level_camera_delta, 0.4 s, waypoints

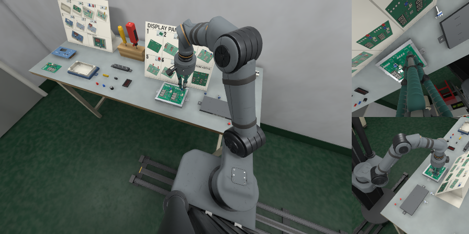R 42 573 498, 0 100 0, 98 0 -21, 14. Base. Camera 635, 0 88 47, 100 0 0

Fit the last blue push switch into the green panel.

R500509501500499500496
